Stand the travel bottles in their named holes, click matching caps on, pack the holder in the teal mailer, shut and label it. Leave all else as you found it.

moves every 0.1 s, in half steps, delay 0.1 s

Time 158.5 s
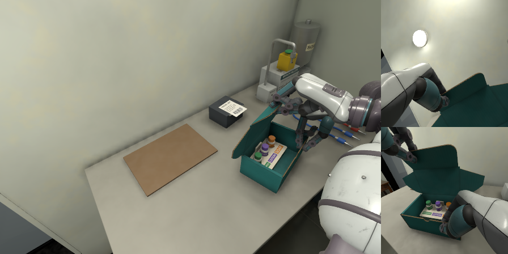C541 R589631368459579454425500566000t522549653i525567655m508554581e716634315 L556585363448572546554569453000t521452653i525434655m509445579e535601235

L493530507508500511500
L491528507508500511500
L491528507508500511500
L491530509508500511500
L491528509508500511500
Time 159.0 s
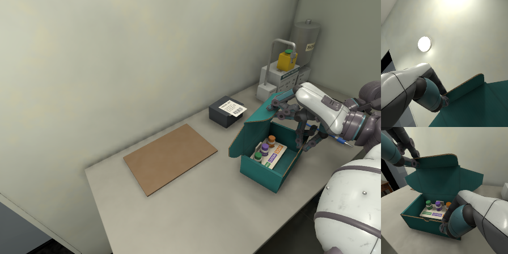C541 R589631368459579454425500566000t522549653i525567655m508556579e716634315 L555589364442562552547578459000t521452653i525434655m509444579e535604231

L491530507508500511500
L491530507508500511500
L491530509508500511500
L491530509508500511500e501506492
L491530509508500511500
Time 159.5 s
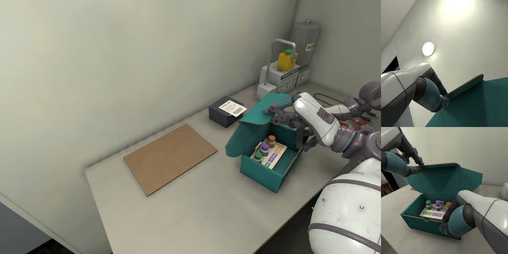C541 R589631368459579454425500566000t522549653i525567655m508555579e716634315 L553594366436551557539586466000t521453653i525434655m509444579e536607229

L489530508508500511500
Rt500510496i502489496 L488532510508500511500
Rt500508497i502490497 L488532510508500511500
Rt500510496i502489496 L488534510507500509500
Rt500511496i502487495 L491530509505500509500
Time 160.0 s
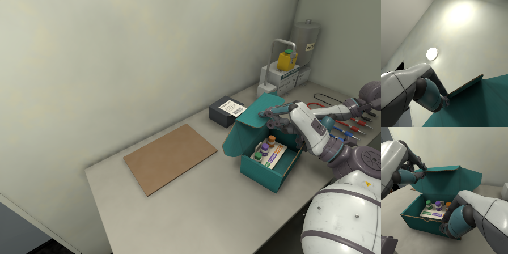C541 R589631368459579454425500566000t522548653i525567655m508555579e716634315 L551598368431539561529592475000t521454653i525434656m509444579e537609227

Rt500512496 L493522505503500505500
hold
hold
hold
L504498499493500493500
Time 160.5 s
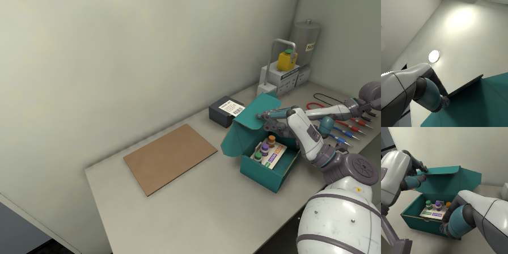C541 R589631369459579454425500566000t522548652i525566655m508555579e716634315 L550601369430533563525595479000t522454653i525433656m509444579e537611227

L509486493488500488500e493488503
L514476490486500486500e491484505
L514474490486498486500e493486507
L513474492486498484500e497488508
L513474492486500484500
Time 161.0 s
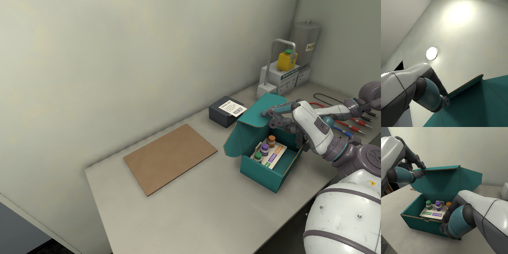C541 R589631369459579454425500566000t522548652i525566654m508555579e716634315 L553596366433543560532590472000t521453653i525434656m509444579e536609228

L513474492486500484500
Rt501509497i502490497 L511476492486500486500
Rt500503499i500497499 L511476492486500486500
Rt500499500i500500499 L509478491486500486500t501490497i502512496
Ri500501500 L509482493488500486500t500497499i501504499
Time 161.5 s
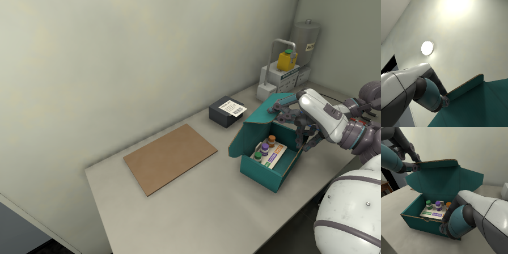C541 R589631369459579454425500566000t522548653i525567655m508555579e716634315 L556590363439558554543582462000t521453653i525434655m509444579e536606230

Rt500499500 L507484495492500489500t500501500i500499500
Rt500499500i500501500 L507492497495500493500
R502498500t500497500i500502500 Lt500501500i500499500
R505480505t500493500i499508499m500499504 Li499497500
R508460511t500490500i498512500m500500507 L500498500t500502499i498491501
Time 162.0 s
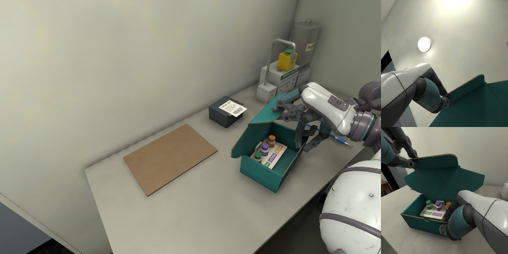C541 R589631369459579454425500566000t521545653i525570655m508555579e716634315 L558588362443564551548577457000t521456654i525435655m509444579e536605232

R508448513t500488500i498513500m500497507 L512486490t500506500i498486500m500501504e495490503
R508450513t500492500m500500508 L523474479t500510499i498485497m500500507
R511454522498500502500m500500506 L532466474t500510500i498484499m500500507
R517452537495500503500m500502504 L528468476t500509500i499490500m500499505
R524442554493500507500m500501503 L515472482500500498500t500504501i499496501m500500503
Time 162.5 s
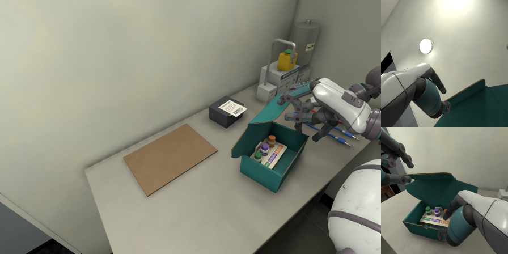C541 R591619373459578454425500566016t521532653i523584655m509554591e716630320 L562583358443564551548577458016t521467653i523417655m509445586e536603232

R526430569491500509500m500500502 L498476488499502494500t500501500m500500503
R523424580489500508500 L482484483500504484500t500499500m500500503e483494479
R514428587489500508500 L472492474503508476500m500500503e478502460
R494440594488500510500 L465498463505510468500e472510441
R478452598488500512500 L460498458505512464500m500500502e472512431
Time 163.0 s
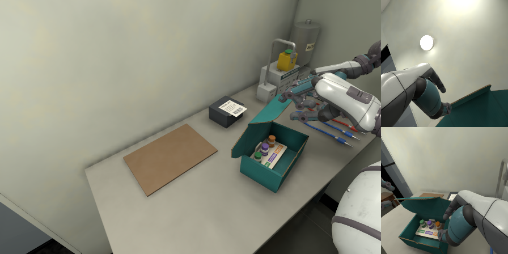C541 R597602391453571447425500566017t521532653i523584655m509554593e712619329 L560579353453570554555571456018t521469653i522415655m509445590e533602229

R459470597488500512500 L458498457505512464500m500501502
R452486590488502512500 L457502461503514464500
R453496570491502509500 L459506466503514464500
R464500549493502505500 L456506469506512462500
R478502525497502504500 L453512473506512462500e480504426
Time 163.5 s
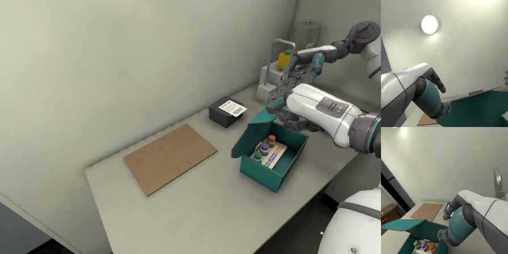C541 R587595412447560439424500565017t521532653i523584655m509554593e695602337 L551580344483578560570553451018t521469653i523415655m509446593e526605212

L451514477505512464500
L450520485505514464500
L449524490505514464500
R500502500 L444530498504512462500
L443532502504512462500
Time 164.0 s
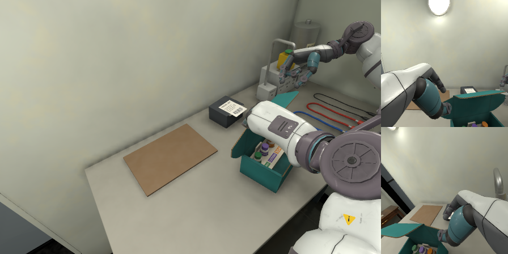C541 R585595414446558439425499566017t521532653i523584655m509554593e691599338 L540584340514576563577531444018t521469653i523415655m509446593e522607195

L443538506505512464500
L442538508505512464500
L442540510505512464500e498500473
L446536508505512466500
L457530506504508474500
